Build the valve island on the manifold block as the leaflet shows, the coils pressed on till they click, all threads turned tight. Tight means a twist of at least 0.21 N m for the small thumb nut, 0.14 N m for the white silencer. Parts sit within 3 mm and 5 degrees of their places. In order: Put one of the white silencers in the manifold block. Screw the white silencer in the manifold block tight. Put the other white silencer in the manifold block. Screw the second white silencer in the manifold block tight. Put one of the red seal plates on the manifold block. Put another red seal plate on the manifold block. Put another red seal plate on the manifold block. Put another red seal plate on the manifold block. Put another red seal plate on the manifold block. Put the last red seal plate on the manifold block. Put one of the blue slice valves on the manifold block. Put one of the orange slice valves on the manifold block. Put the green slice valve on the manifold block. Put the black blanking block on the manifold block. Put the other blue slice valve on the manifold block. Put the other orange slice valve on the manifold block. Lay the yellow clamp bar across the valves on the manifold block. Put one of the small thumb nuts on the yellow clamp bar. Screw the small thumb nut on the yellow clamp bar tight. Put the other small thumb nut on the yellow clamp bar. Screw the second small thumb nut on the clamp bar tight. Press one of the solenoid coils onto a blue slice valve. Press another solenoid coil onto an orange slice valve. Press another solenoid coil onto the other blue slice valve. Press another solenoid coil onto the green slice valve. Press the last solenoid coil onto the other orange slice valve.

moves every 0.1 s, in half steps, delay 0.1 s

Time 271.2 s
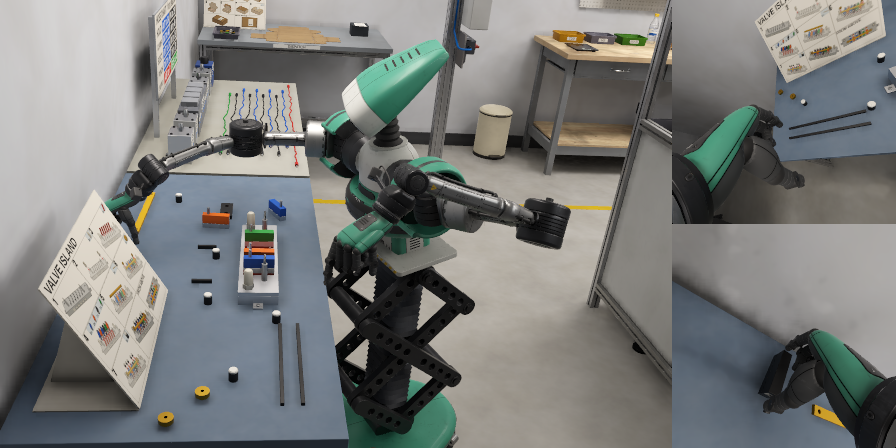C526 R370713650500600500400500500062t515495624i515599625m506543574r490540566l479539559e447661719 L517667542500600500590500544059t515503625i515403625m506456574r490460566l479461559e617646570

hold
hold
R501498501
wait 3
Rt500505500i500495500
hold
Rt500504500i500496500
Rt500504500i500495500
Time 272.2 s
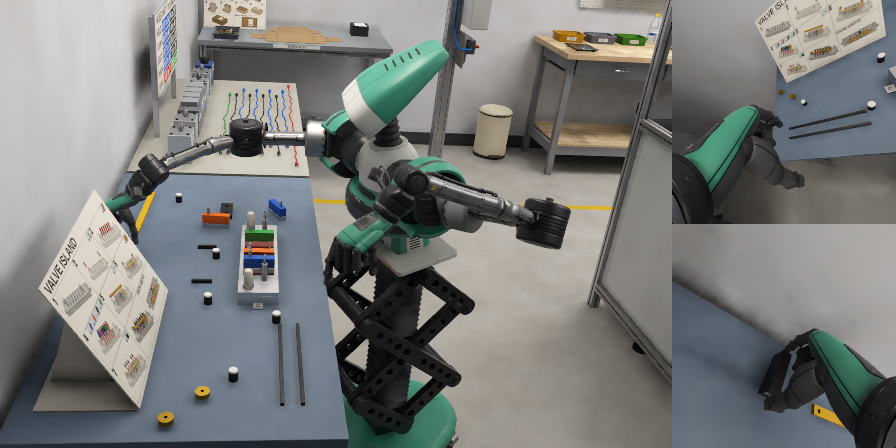C526 R370713650500600500400500500054t515500625i515594625m506543574r490540566l479539559e447661719 L517667542500600500590500544059t515503625i515403625m506456574r490460566l479461559e617646570

Rt500504500i500495499
Rt500504499i500495497
Rt500504498i500497499
Rt500507501i500493502m500500499r500500499l500500499
R500498500t501513501i501486502m500500497r500500497l500500498
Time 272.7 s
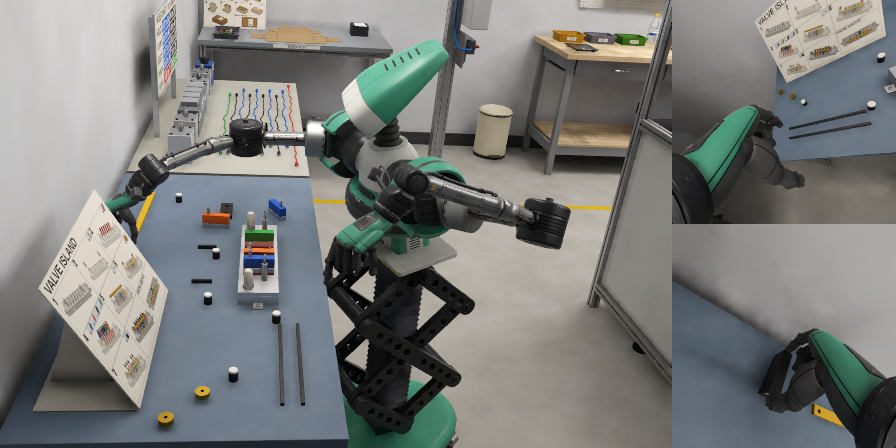C526 R370713650500600500400500500049t515503623i515591624m506543574r490540566l479539559e447661719 L517667542500600500590500544059t515503625i515403625m506456574r490460566l479461559e617646570

Rt501517501i502481501l501500497
R500492500i501482500m500500497r500500497
R500484500t500519499i501482497m500500497r500500497l501501497
R500474500m500500497r500500497
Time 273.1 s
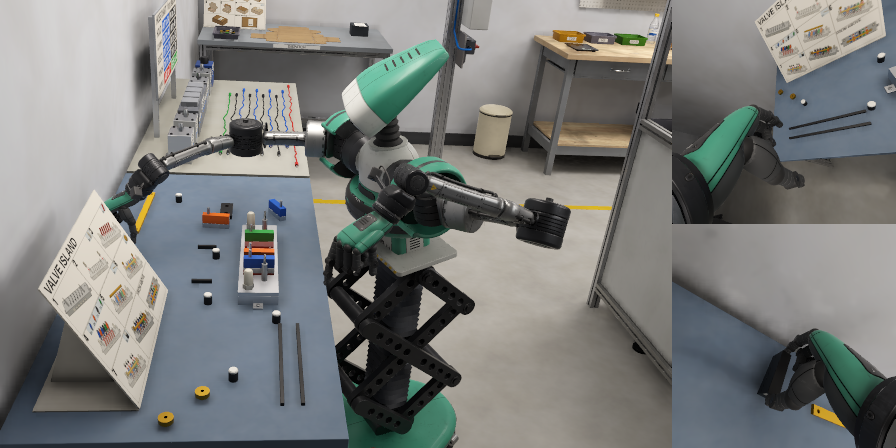C526 R370712650500600500400500500048t515503624i515588625m506543570r490540563l479539556e447661719 L517667542500600500590500544059t515503625i515403625m506456574r490460566l479461559e617646570

R501468501t500519500m500500497r500500497l500500498
R501466501m500500497r500500497l500500498e500480503
R500470500
R500480500i501483499m500500497r500501498l500501498
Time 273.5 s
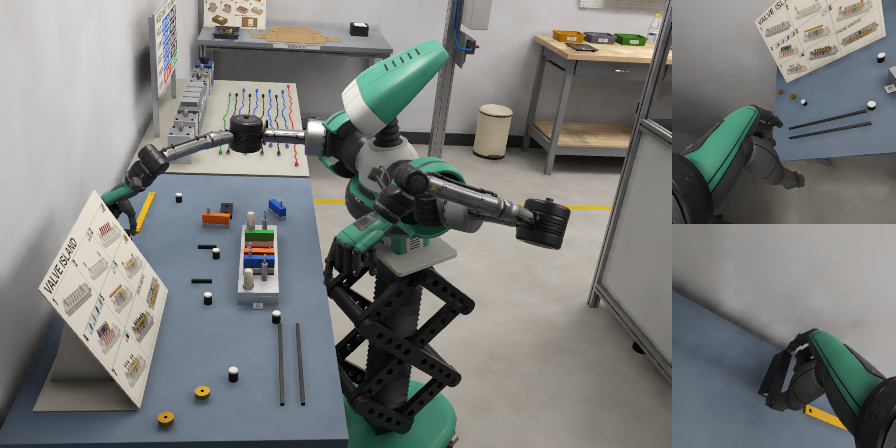C526 R370706650500600500400500500048t515503624i515588624m506544566r491540559l479539553e447658720 L517667542500600500590500544059t515503625i515403625m506456574r490460566l479461559e617646570

hold
hold
Rm500501499r499501499l500501499
hold
B498500495
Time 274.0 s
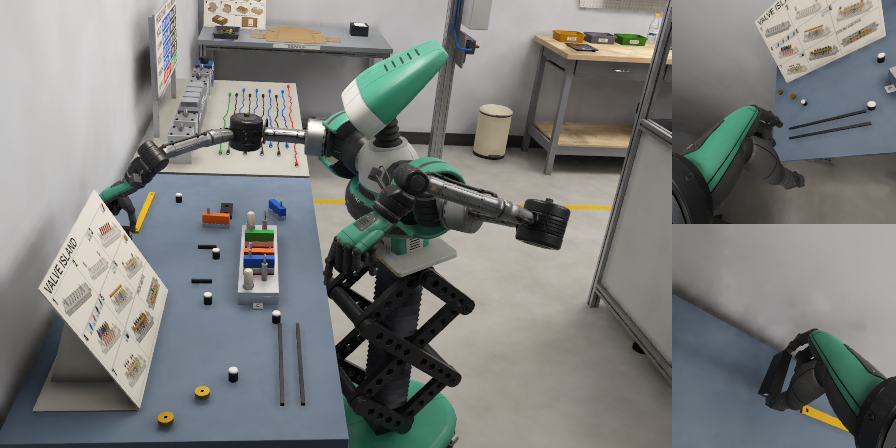C526 R370705650500600500400500500049t515503624i515588624m507544563r490541557l479541551e447657719 L517667542500600500590500544059t515503625i515403625m506456574r490460566l479461559e617647570

Rt501520500m500501499r500501499 B493501481
B487503463
B482504450
B481504446
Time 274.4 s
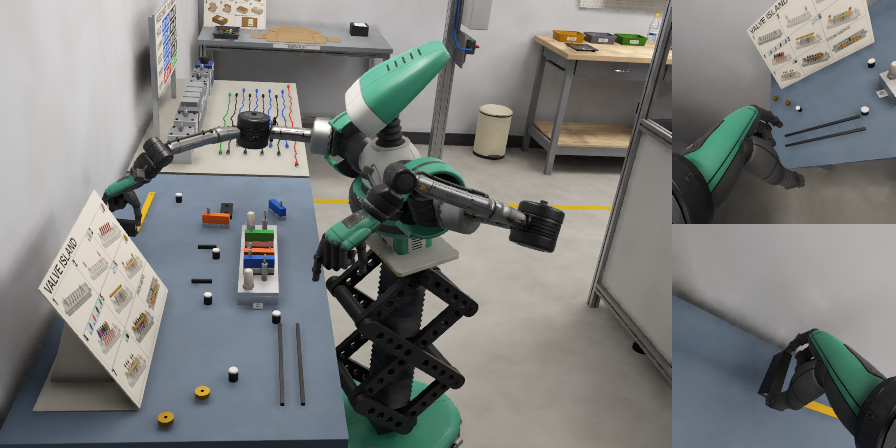C526 R372705665500600500400500508049t515503625i515588624m506545562r490542556l478541551e452657726 L511667546500600500593500537059t515503625i515403625m506456574r490460566l479461559e614647568

B483504453
B489503468
B495501486
hold
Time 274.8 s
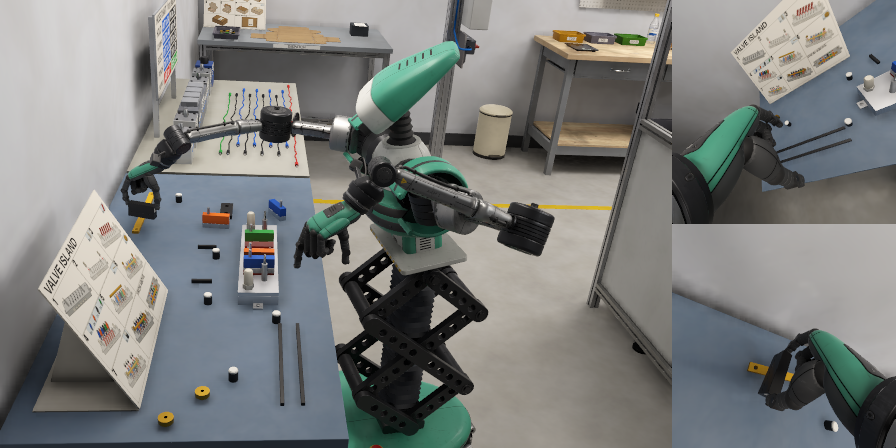C526 R378704688500600500402500519049t515503625i515588624m506545562r490542556l478541551e466657741 L503666554500600500597500526059t515503625i515403625m506456574r490460566l479461559e606647562

Rt501519499r500501499l500501500
hold
hold
hold
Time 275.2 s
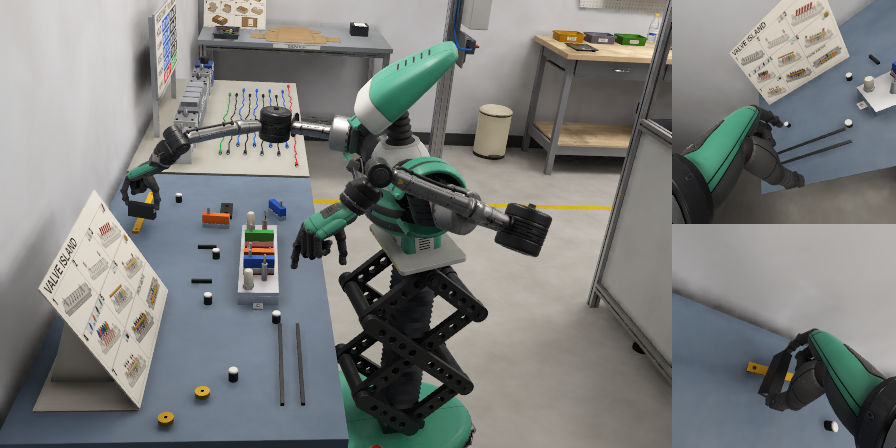C526 R378705688500600500402500519049t515503624i515588624m506545562r490543556l478542551e466657742 L502667554500600500597500526059t515503625i515403625m506456574r490460566l479461559e605647562

hold
hold
hold
hold
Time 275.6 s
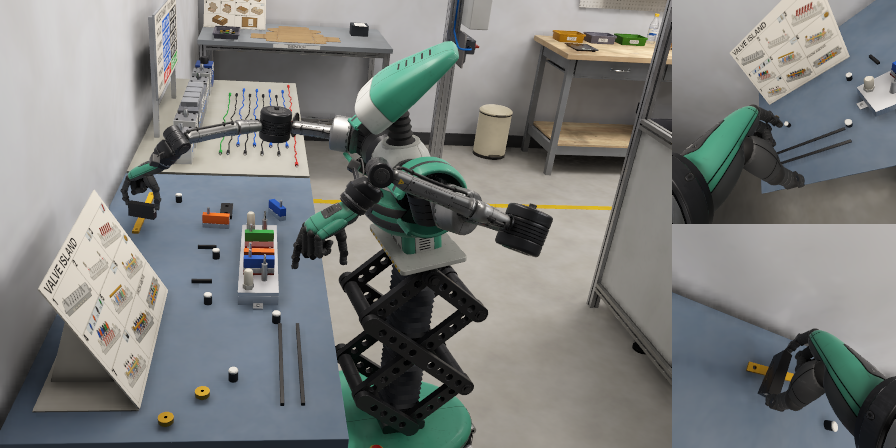C526 R378705688500600500402500519049t515503624i515588624m506545562r490543556l478542551e466657741 L502667554500600500597500526059t515503625i515403625m506456574r490460566l479461559e605647562

R510496480500498500500
R522494458
R538490432500494500500
R550488413500492500500
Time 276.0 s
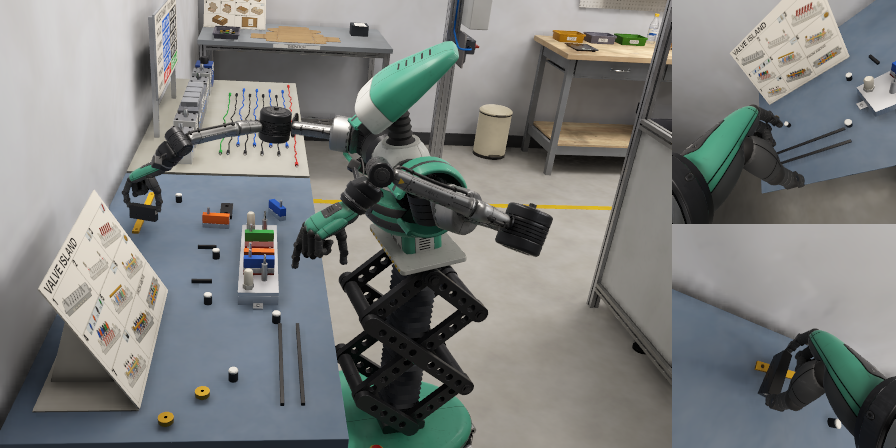C526 R381704682500600500402500518049t515503624i515588624m506545562r490543556l478542551e466657740 L502667554500600500597500526059t515503625i515403625m506456574r490460566l479461559e605647562

R563486404500492500500e498490466
R573488405500492500500e498486466
R582486410500490500500e500488470
R589486416500490500500e500490473
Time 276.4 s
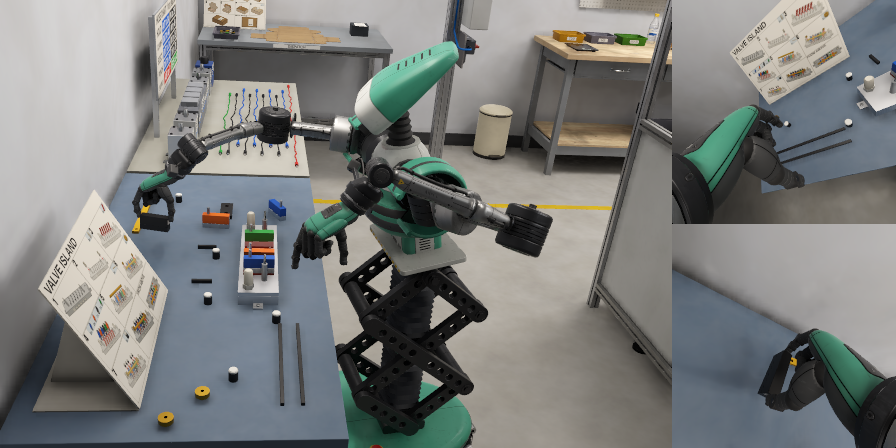C526 R394702662500600500401500512049t515503624i515588624m506545562r490543556l478542551e466655733 L502667554500600500597500526059t515503625i515403625m506456574r490460566l479461559e605647562

R597486429500490497500e500490479
R605488438500490497500e501490487
R610486451500490500500e501488493
R616488462500490500500e501490496
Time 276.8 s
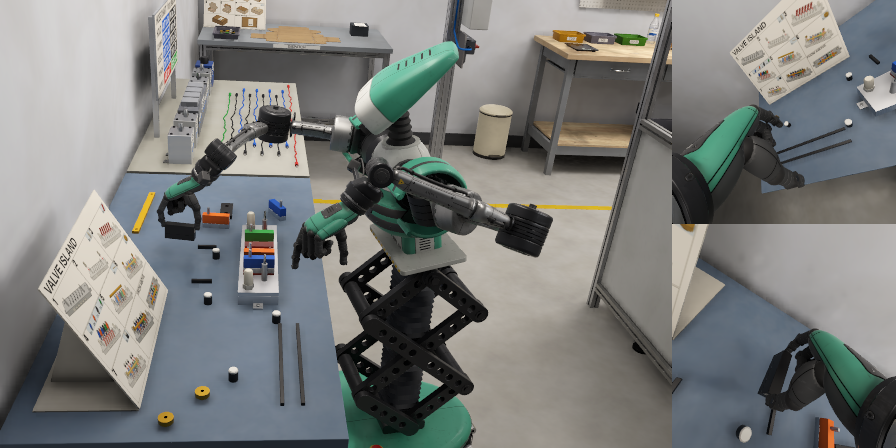C526 R415699647500600500400500505049t515503624i515588624m506545562r490543556l478542551e466653729 L502667554500600500597500526059t515503625i515403625m506456574r490460566l479461559e605647562

R619486473500490497500e501490501
R622486484500490497500e501490501
R622490497501490499500e502490504
R616490506501492499500e502490504
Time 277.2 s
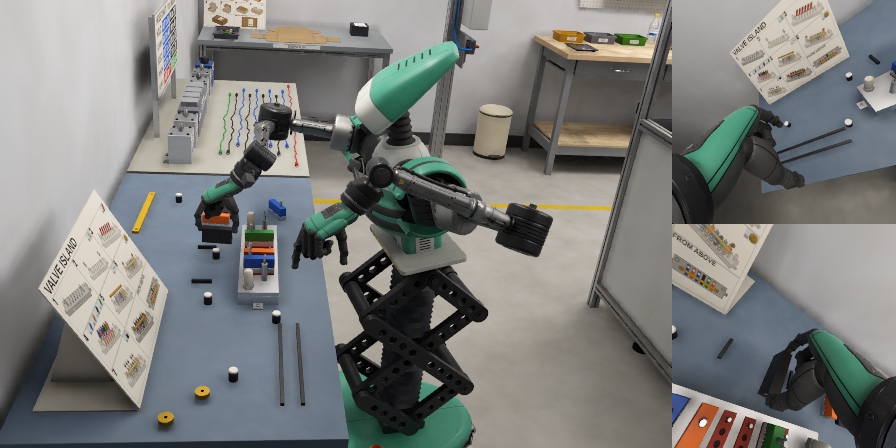C526 R441696642500600499400499497049t515503624i515588624m506545562r490543556l478542551e466651729 L502667554500600500597500526059t515503625i515403625m506456574r490460566l479461559e605647562

R603494512500492497500e500496506
R586500513500494497500e500498503
R557510511501496499500
R533516508
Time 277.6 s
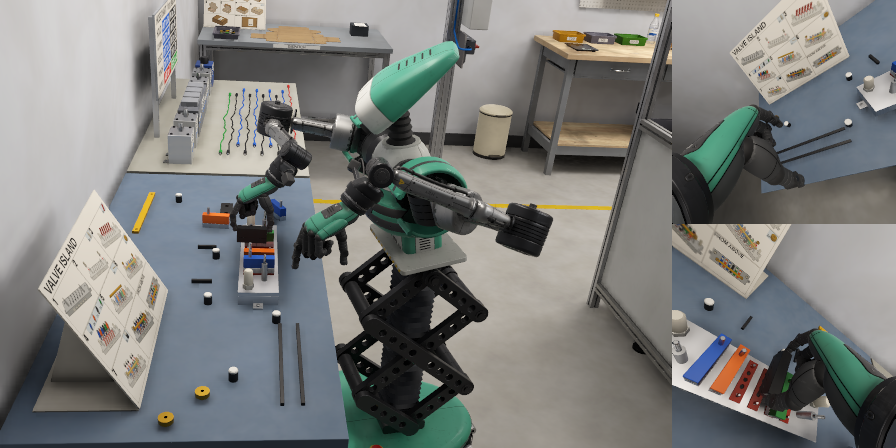C526 R461696644500600499400500492049t515503624i515588624m506545562r490543556l478542551e466650730 L502667554500600500597500526059t515503625i515403625m506456574r490460566l479461559e605647562

R514516505
R506506503
hold
hold
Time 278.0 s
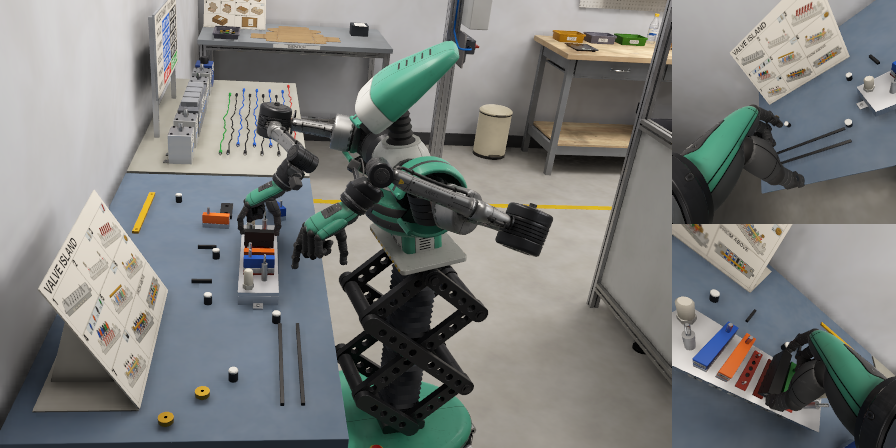C526 R464698644500600499400500492049t515503624i515588624m506545562r490543556l478542551e466651730 L502667554500600500597500526059t515503625i515403625m506456574r490460566l479461559e605646562

hold
R501500499501498499500
R503504497504498498500
R503506497506498500500
R501508499
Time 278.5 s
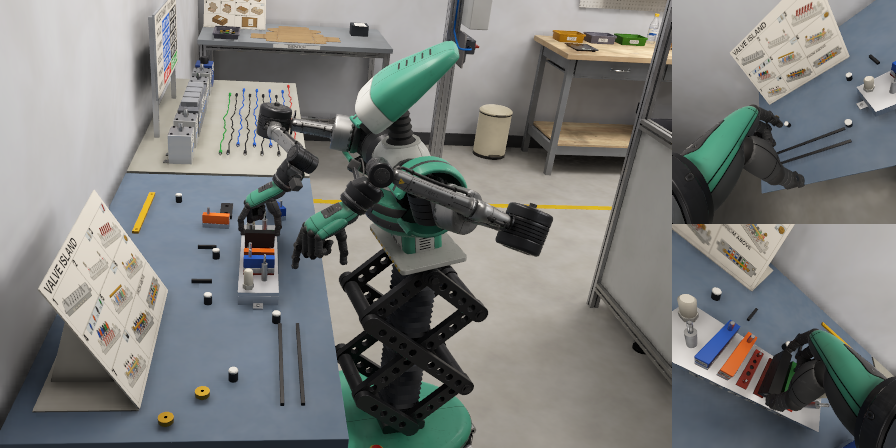C526 R464699644501600501400501491049t515503624i515588624m506545562r490543556l478542551e466651729 L502667554500600500597500526059t515503625i515403625m506456574r490460566l479461559e606646562

R500508500
R500508500
R500508500
R500510500
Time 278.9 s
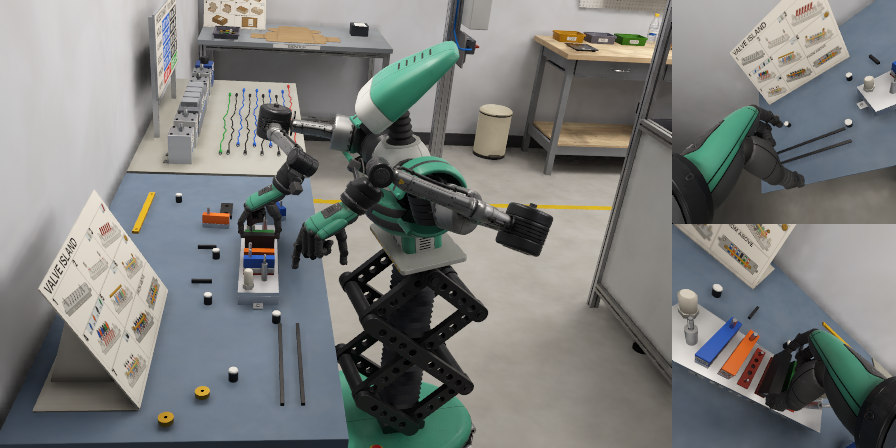C526 R464701644501600502400501490049t515503624i515588624m506545562r490543556l478542551e466651728 L502667554500600500597500526059t515503625i515403625m506456574r490460566l479461559e606646562

R500508500
R501508501
R501508501
R501508501
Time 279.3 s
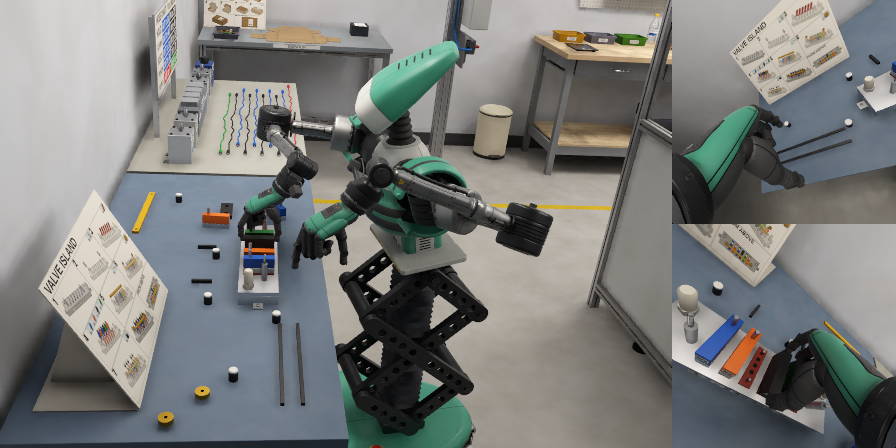C526 R464703644501600502400501490049t515503624i515589624m506545562r490543556l478542551e466652728 L502667554500600500597500526059t515503625i515403625m506456574r490460566l479461559e605646562

R500508500
hold
R500498500
hold
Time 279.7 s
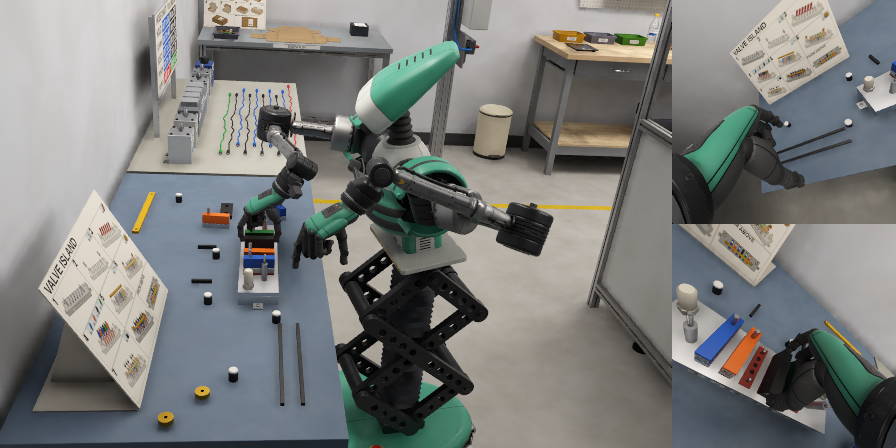C526 R464703644501600502400501491049t514503624i515589624m506545562r490543556l478542551e466653729 L502667554500600500597500526059t515503625i515403625m506456574r490460566l479461559e605646562

hold
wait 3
R500502500t501515500i501484500
Rt501506500i501493500
R501500501t500500501i500500501
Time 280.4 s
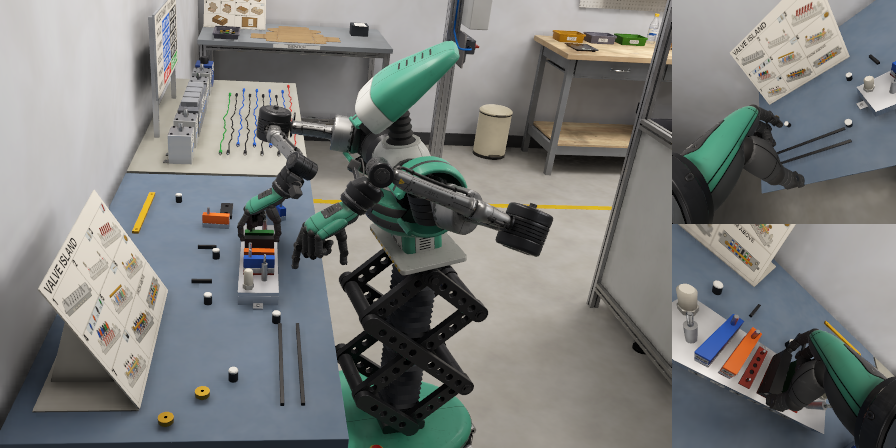C526 R464703644501600502400501490049t515503624i515589624m506545562r490543556l478542551e466653729 L502667554500600500597500526059t515503625i515403625m506456574r490460566l479461559e606646562

Rt500499501i500501502
Rt500499500i500501501
Rt500498500i500501501
Rt500496500i500504501m500500501r500500501
Rt500495500i500506500m500499505r500499502l500500503
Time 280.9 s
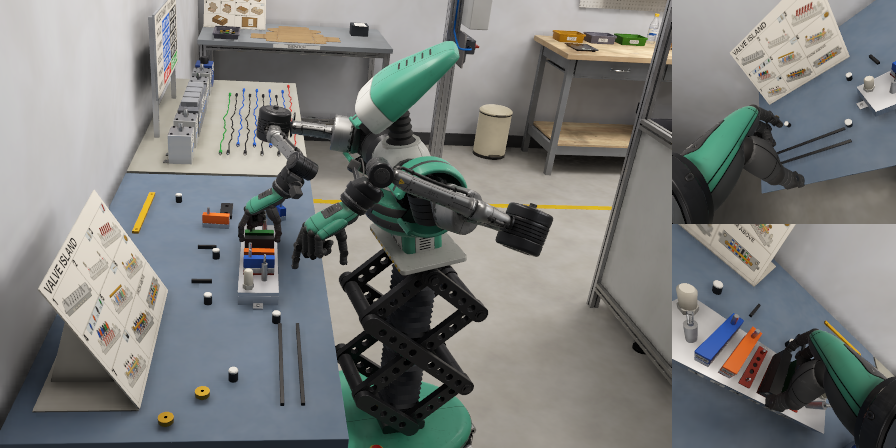C526 R464703644501600502400501490053t515501624i515592625m506545562r490543556l478542551e466653729 L502667554500600500597500526059t515503625i515403625m506456574r490460566l479461559e605646562

Rm500499506r500498506l501498505
Rm500500506r500499504l501497506
Rm500500506r500497504l500499503
Rm500499505r500498504l500500502
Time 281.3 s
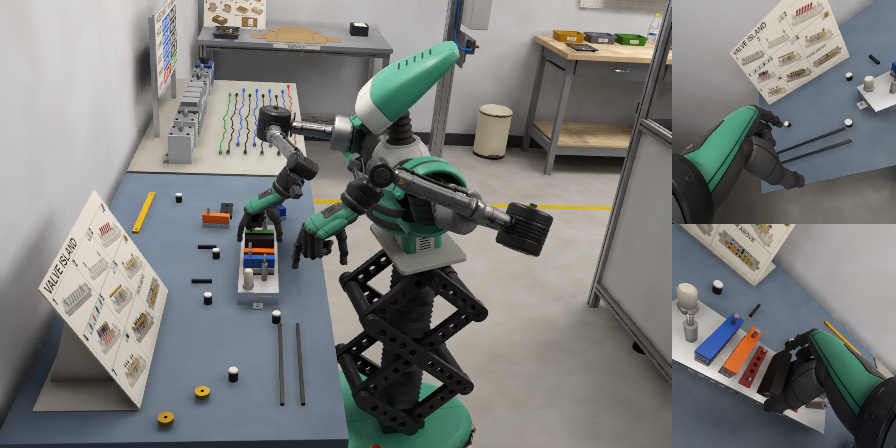C526 R464703644501600502400501490060t515496624i515598625m506544568r490541561l479540556e466653729 L502667554500600500597500526059t515503625i515403625m506456574r490460566l479461559e605646562

Rm500499504l500500502
hold
R500498500r500501501
R500482500r500501501l500500501
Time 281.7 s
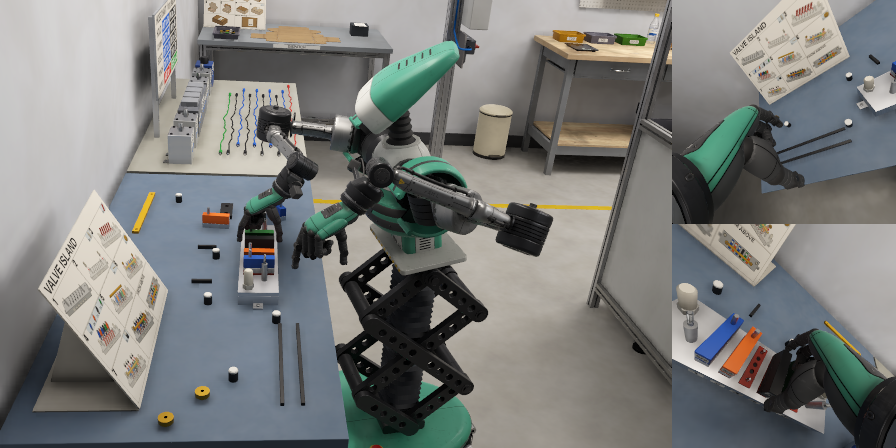C526 R464703644501600502400501490059t515496624i515598625m506543574r490539565l478540559e466653729 L502667554500600500597500526059t515503625i515403625m506456574r490460566l479461559e605646562

R499462501500498500500r500501501
R489456515500490500500l501499501
R477460528500480500500
R461466551500464500500
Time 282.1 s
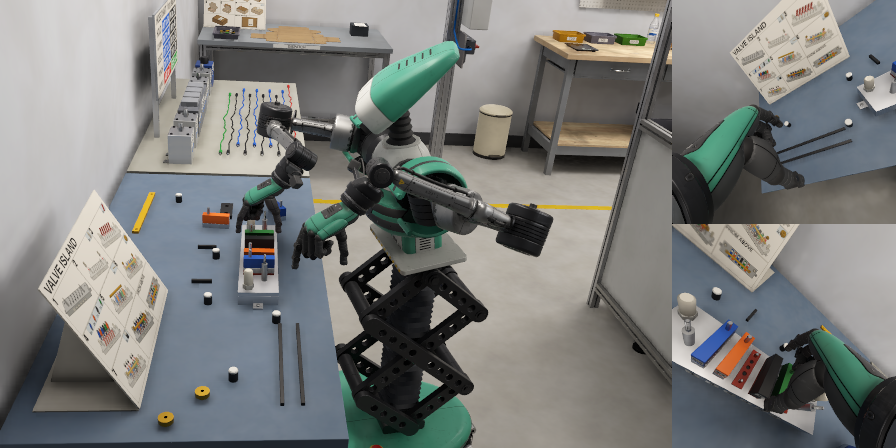C526 R463696646501600502401501486059t515496624i515598625m506543574r490540566l479539560e466651731 L502667554500600500597500526059t515503625i515403625m506456574r490460566l479461559e605646562

R450472570497448500500
R447480585497440500500e535514646
R455488589499436499500e549518642
R466498588500434500500e558524626
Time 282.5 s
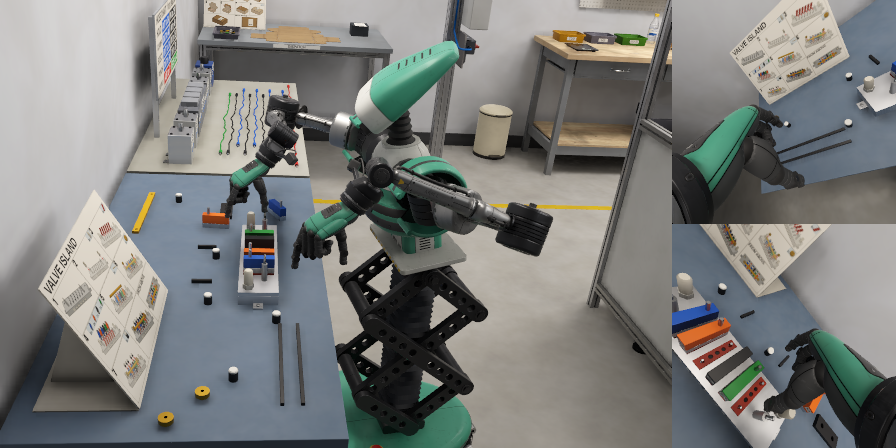C526 R453691661500600502413500450060t515496624i515598625m506543574r490540566l479539560e470652755 L502666554500600500597500526059t515503625i515403625m506456574r490460566l479461559e606646562

R474512588500434500500e565532613
R483516587497434500500e570524596
R491518587499434499500e568520580
R504516585499432499500
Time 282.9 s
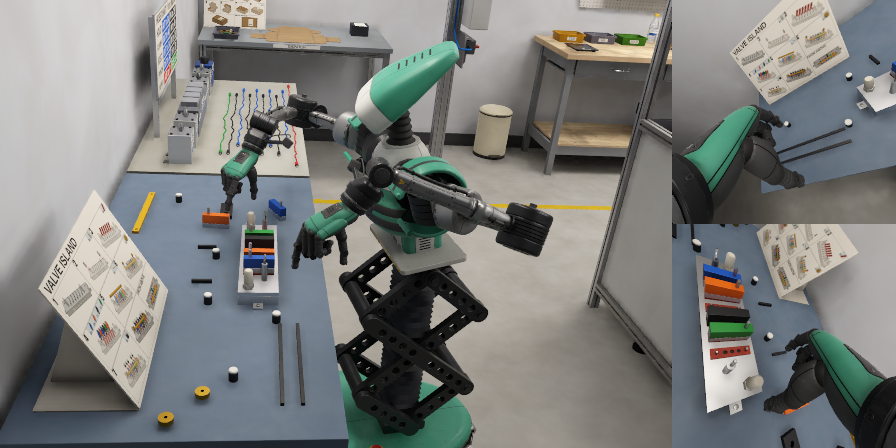C526 R448693680499600501446500416060t515496624i515598625m506543574r490540566l479539560e484657779 L502667554500600500597500526059t515503625i515403625m506456574r490460566l479461559e606646562

R515516584500432500500
R525520582500434500500
R536522582501434499500
R548524581501432499500
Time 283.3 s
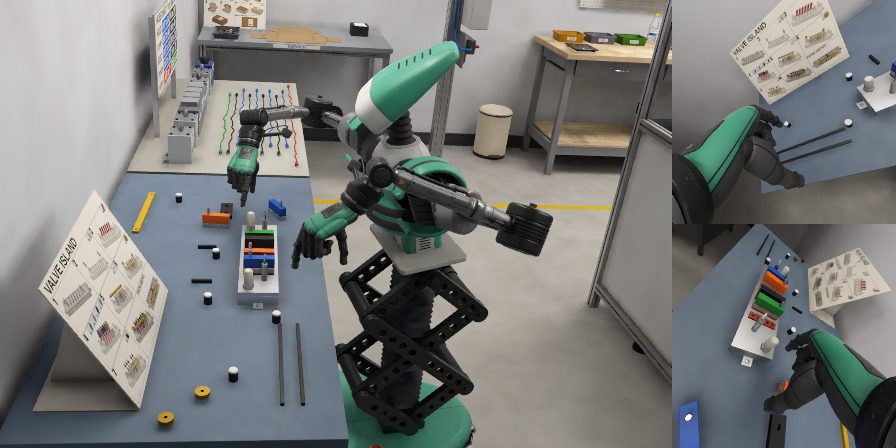C526 R452697697498600500491500400060t515496624i515598625m506543574r490540566l479539560e496660790 L502667554500600500597500526059t515503625i515403625m506456574r490460566l479461559e606646562

R558524579501432499500
R561524572501438496500
R561520564501446496500
R552516550503456497500
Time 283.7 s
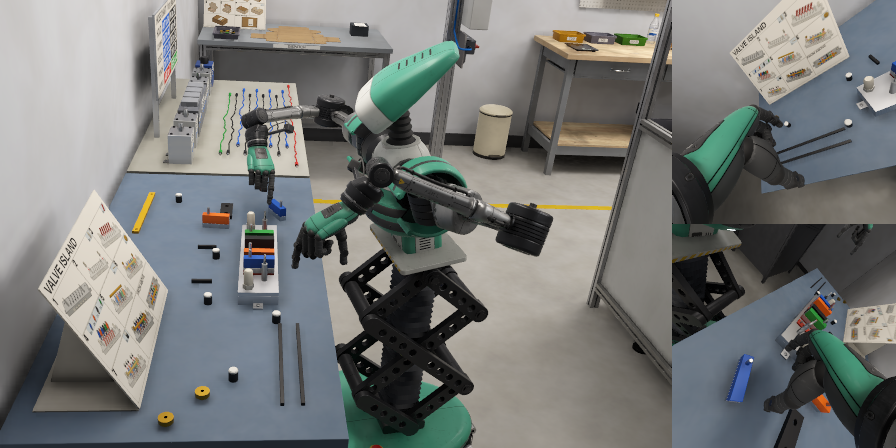C526 R463702713499600499536499407060t515496624i515598625m506543574r490540566l479539560e507660796 L502667554500600500597500526059t515503625i515403625m506456574r490460566l479461559e605646562

R541512535504468498500
R525508520503482497500
R512502508501492499500
hold
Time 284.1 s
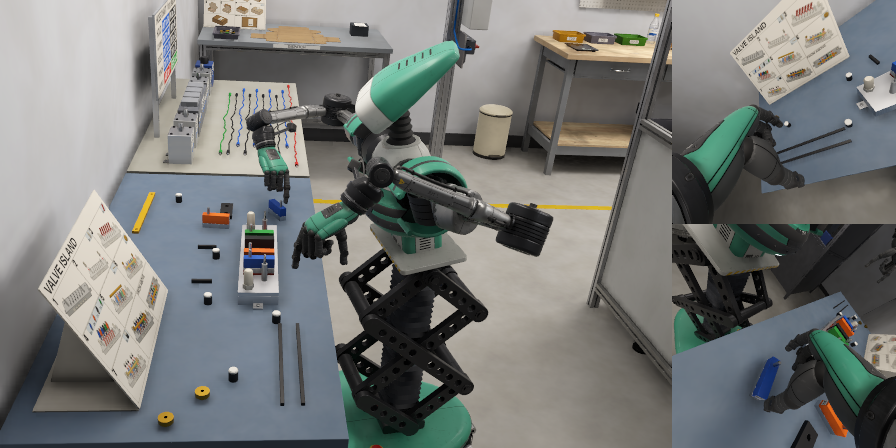C526 R471704720500600499553500415060t515496624i515598625m506543574r490540566l479539560e512660799 L502667554500600500597500526059t515503625i515403625m506456574r490460566l479461559e605646562

R500500500
hold
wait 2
R497506503501500499500t500498500i500502500
R495514506501498499500
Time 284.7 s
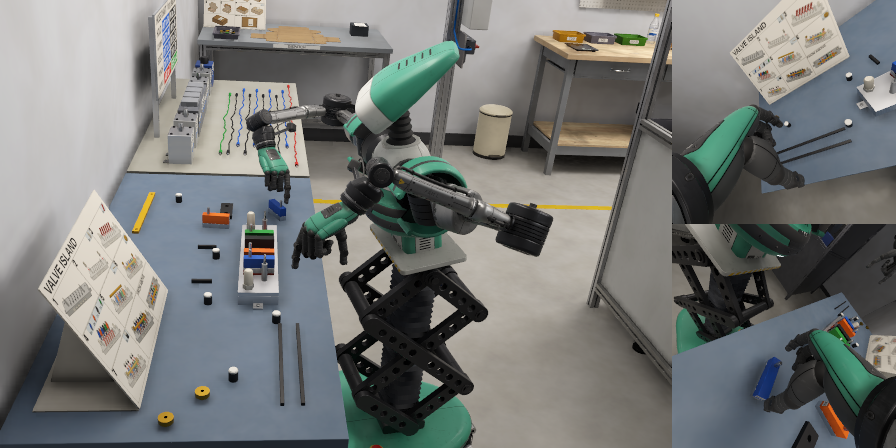C526 R471704720500600500554500416060t515496624i515598625m506543574r490540566l479539560e512660798 L502667554500600500597500526059t515503625i515403625m506456574r490460566l479461559e605646562

R496524504
R499530501
R500530500
R501524501
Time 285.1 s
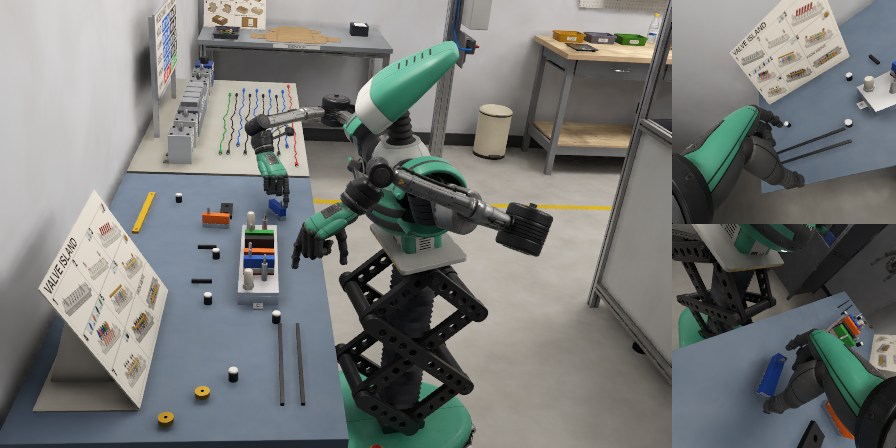C526 R470709720501600500554500416063t515494624i515600625m506543574r490540566l479539560e511660798 L502667554500600500597500526059t515503625i515403625m506456574r490460566l479461559e605646562

R500518500
R500512500
R500508500
hold
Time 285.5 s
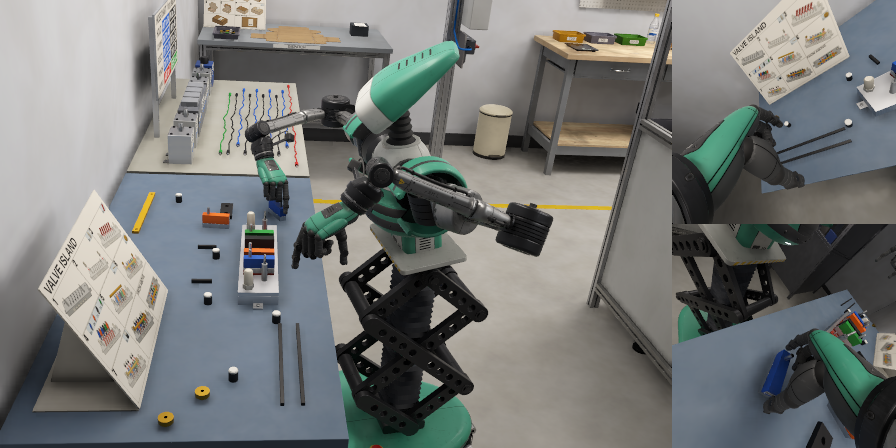C526 R470713720500600500554500416063t515494624i515600625m506543574r490540566l479539560e511661798 L502667554500600500597500526059t515503625i515403625m506456574r490460566l479461559e606646562

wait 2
Rt500505500i500494500
hold
Rt500504500i500495500
Rt500504500i500494498
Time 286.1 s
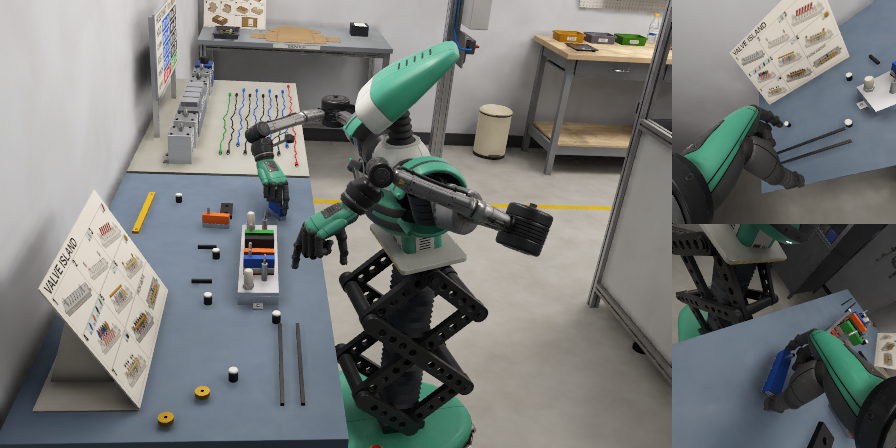C526 R470713720500600500554500416056t515498625i515594625m506543574r490540566l479539560e512661798 L502667554500600500597500526059t515503625i515403625m506456574r490460566l479461559e606646562

Rt500504500i500494497
Rt500504499i500493493
Rt500504500i500496500
Rt501510501i501492503m500500498r500500498l500501498
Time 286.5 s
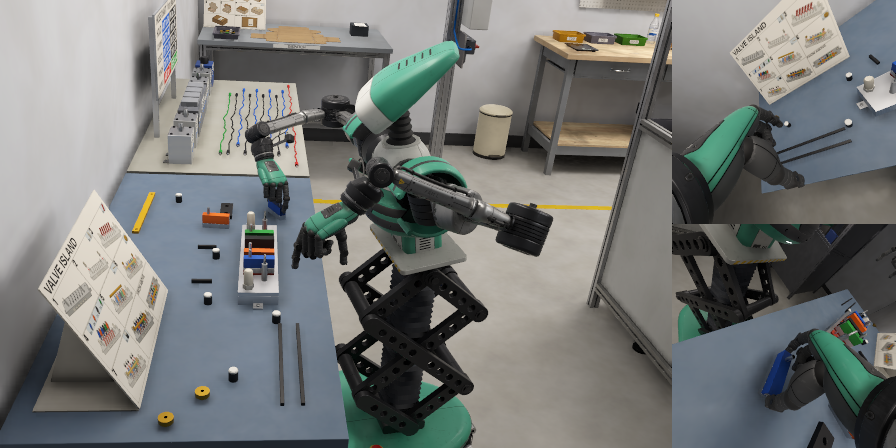C526 R470713721500600500554500416051t515501624i515589621m506543574r490540566l479539560e512661798 L502667554500600500597500526059t515503625i515403625m506456574r490460566l479461559e605646562

Rt501517501i502486503m500500497r500500497l500500497
Rt501518501i502482501m500500497
R500490500t500519500i501481497m500500497r500500497l501500497
R500476500i500481496m500500497r500500497
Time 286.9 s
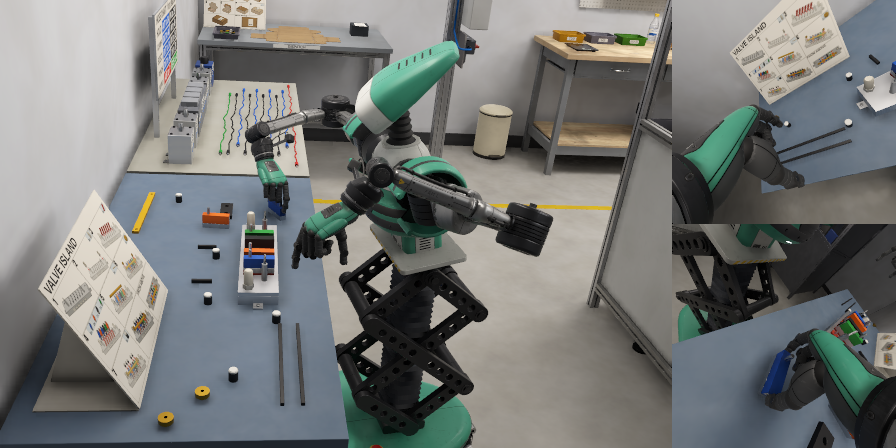C526 R470713721500600500554500416048t515503625i516588624m506544571r490540563l479539557e512661798 L502667554500600500597500526059t515503625i515403625m506456574r490460566l479461559e605646562

R500466500i501482496m500500497l501501498
R500464500m500500497r500500497l500500498
R501472501
R500486500i501483498m500500497r500501497l500500498
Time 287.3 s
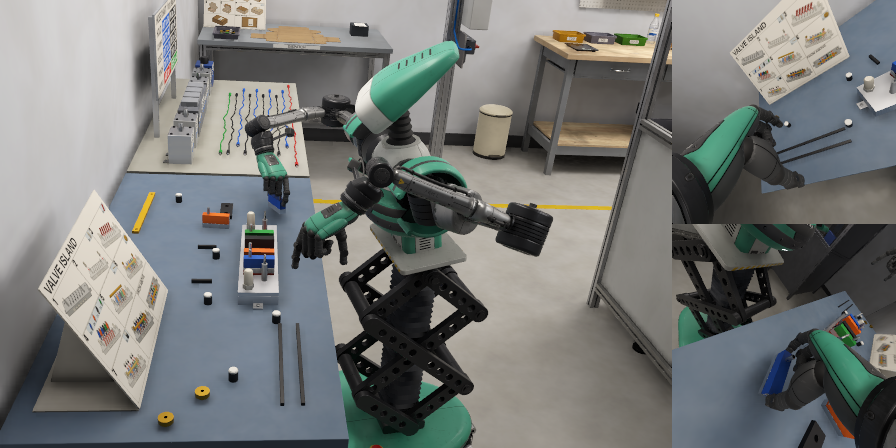C526 R470707721500600500554500416048t515502625i515587622m506544568r491540560l479540554e512660798 L502667554500600500597500526059t515503625i515403625m506456574r490460566l479461559e605646562

R500496500
Rm500500497r499501498l500501498
hold
R493496493500506500500
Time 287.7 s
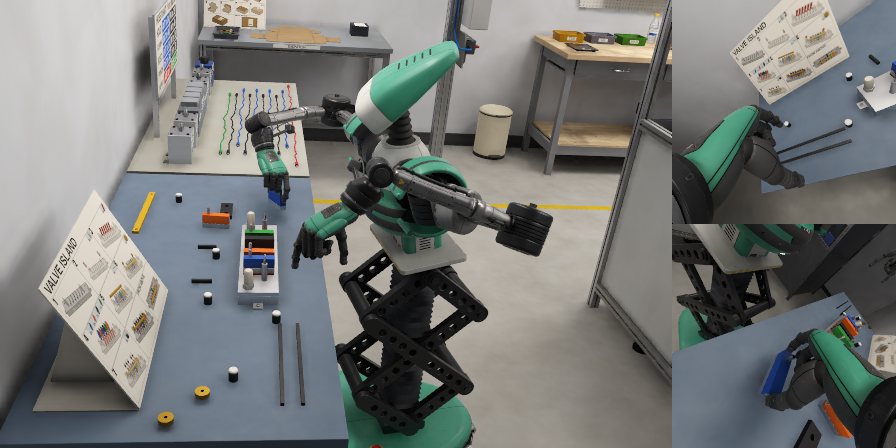C526 R470706721500600500554500416048t515502625i515588622m507544564r490541557l479540552e512660798 L502667554500600500597500526059t515503625i515403625m506456574r490460566l479461559e605646562

R479488478500516500500m500501499r500502499l500501499
R463478458500530500500
R448470439500544500500
R441464425500554500500e452498475
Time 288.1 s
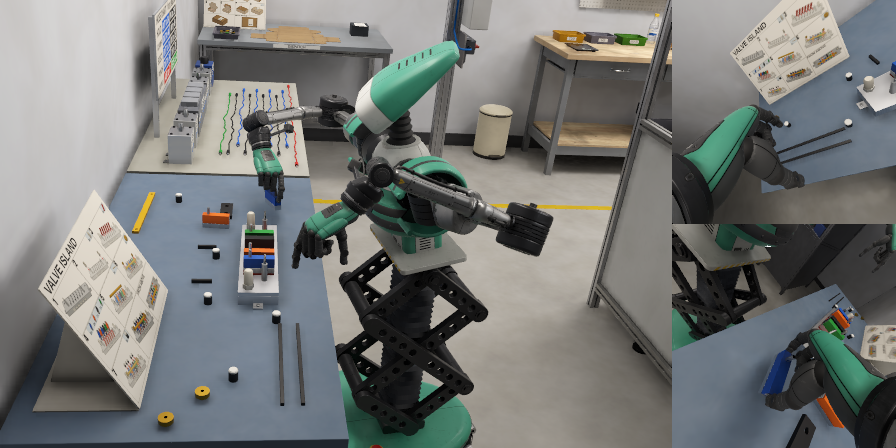C526 R466704716501600501544500410049t515502625i515588622m507544563r490543556l478541551e508661797 L502666554500600500597500526059t515503625i515403625m506456574r490460566l479461559e606646562

R441460416499558501500e449492470
R448458415499562501500
R458458413499562501500
R467462411499564501500
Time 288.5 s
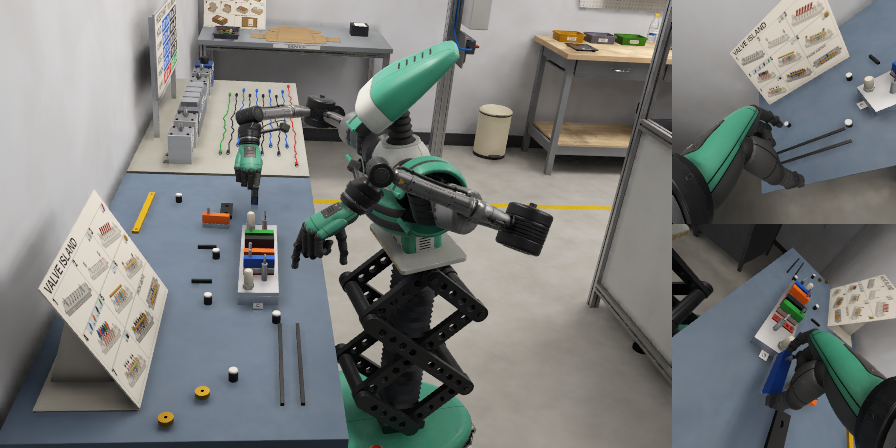C526 R454696700501600501504501400049t515502625i515588622m507545563r490543556l478541551e497660791 L502667554500600500597500526059t515503625i515403625m506456574r490460566l479461559e606646562

R476468411499564501500
R486472409500564503500
R494474405500564503500e442470433
R505476405500566503500
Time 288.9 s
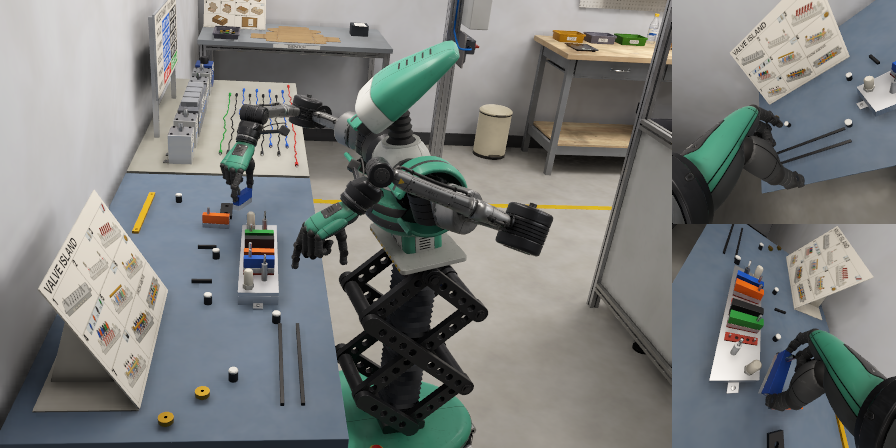C526 R448689681501600500460501408049t515502625i515588622m506545563r490543556l478541551e486657781 L502667554500600500597500526059t515503625i515403625m506456574r490460566l479461559e606646562

R515480406500566503500
R524480405500566503500
R534484406500566503500
R544498404500564503500e464456362
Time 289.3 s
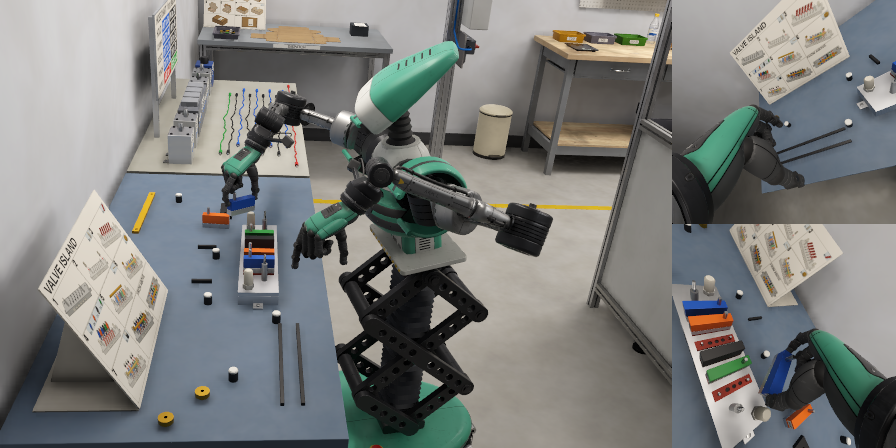C526 R450685661501600500422501437049t515502625i515588622m506545563r490543556l478541551e473650762 L502667554500600500597500526059t515503625i515403625m506456574r490460566l479461559e605647562

R551518408501562501500
R551538420501554501500
R545552436499544501500
R532554456499530501500
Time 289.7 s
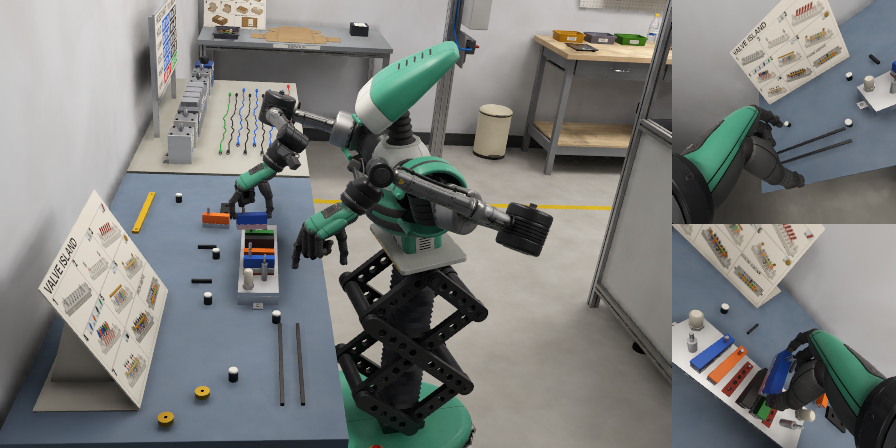C526 R460688642500600501403500476049t515502625i515588622m506545563r490543556l478541551e467644733 L502667554500600500597500526059t515503625i515403625m506456574r490460566l479461559e605646562

R519546476500516500500
R508532491500506500500
hold
R501504501
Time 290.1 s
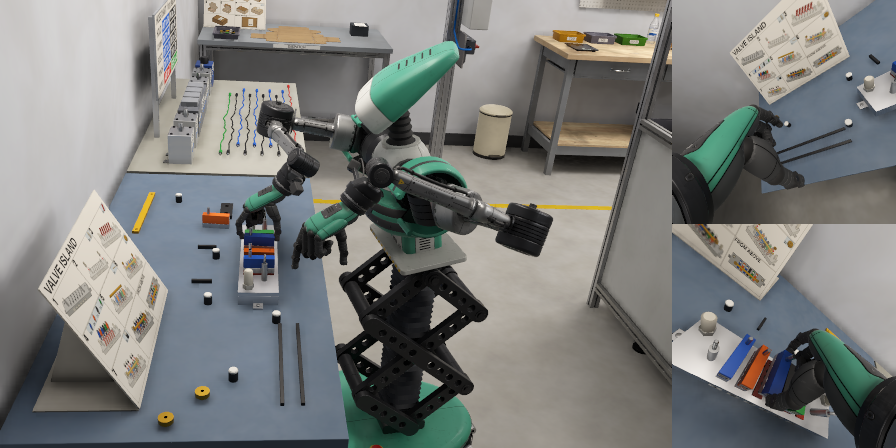C526 R465698635500600500400500491049t515502625i515588622m507545563r490543556l478541551e467647721 L502667554500600500597500526059t515503625i515403625m506456574r490460566l479461559e605646562

Rt501518500
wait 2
R500500500
R500502500
R500506500
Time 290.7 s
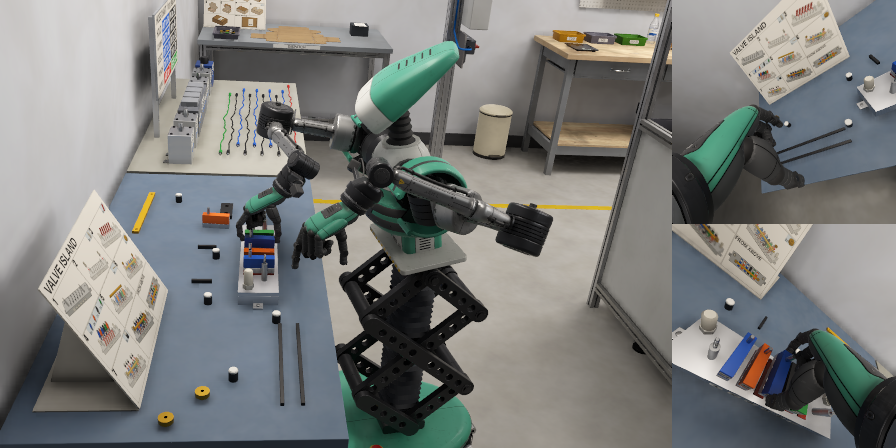C526 R465699635500600500400500491049t515502625i515587622m506545563r490543556l478541551e467648721 L502667554500600500597500526059t515503625i515403625m506456574r490460566l479461559e605646562

R500506500
R500506500
R500506500e500496503
R500508500
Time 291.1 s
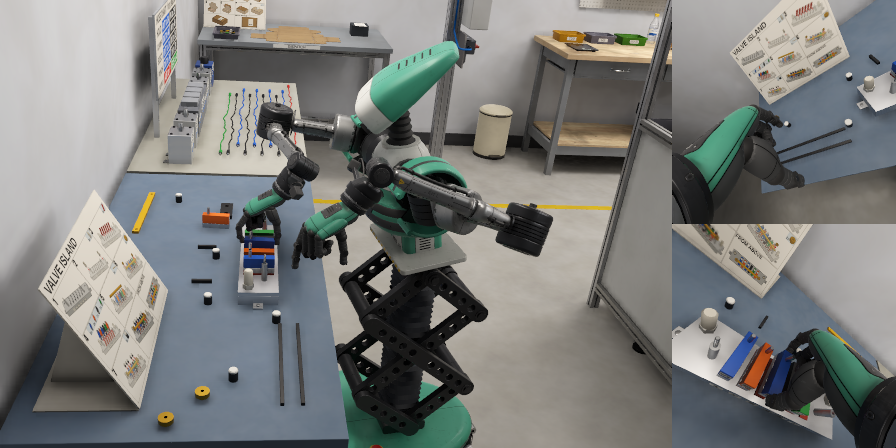C526 R465700635500600500400500491049t515502625i515587622m506545563r490543556l478541551e467648721 L502667554500600500597500526059t515503625i515403625m506456574r490460566l479461559e605646562

R500508500
R500510500
R500508500
R500508500
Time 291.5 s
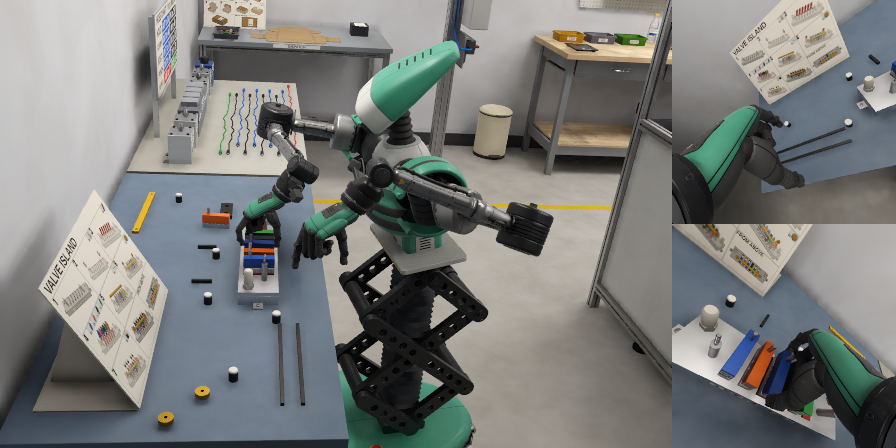C526 R465702635500600500400500491049t515502625i515587622m506545563r490543556l478541551e467648721 L502667554500600500597500526059t515503625i515403625m506456574r490460566l479461559e606646562

R500508500
R500506500
hold
hold
